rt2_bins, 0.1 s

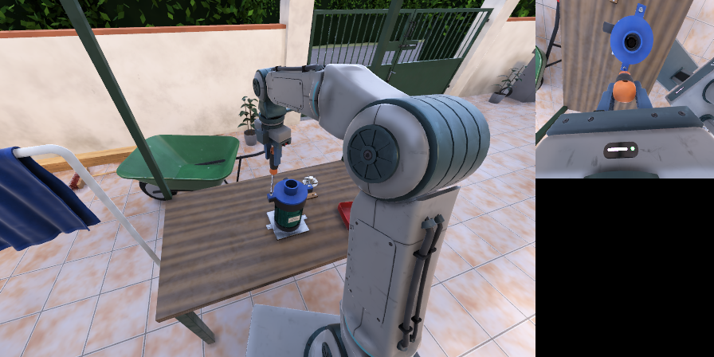R 507 203 381, 4 -3 -100, -70 -71 0, 33. Base. Head 7 42. Camera 7 160 750, 73 9 -67, 12 -99 0

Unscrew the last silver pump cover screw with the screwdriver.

0 128 128 130 128 128 123 203 128 128 128 128 128
